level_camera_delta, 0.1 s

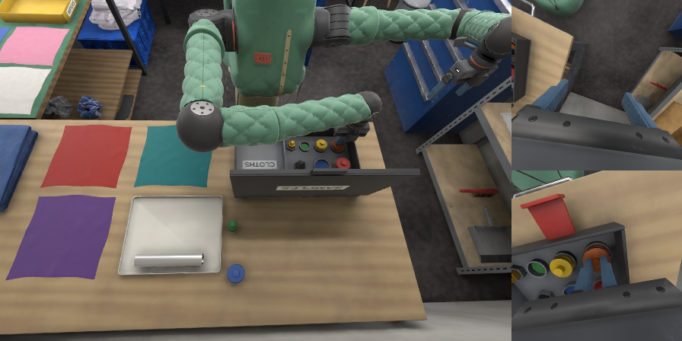R 360 779 488, 0 100 0, 100 0 2, 14. L 659 592 568, 0 100 0, 98 0 22, 100. Base. Camera 825, 4 91 42, 100 -4 0

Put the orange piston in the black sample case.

R501500500500500500515 L500500500 B500500500
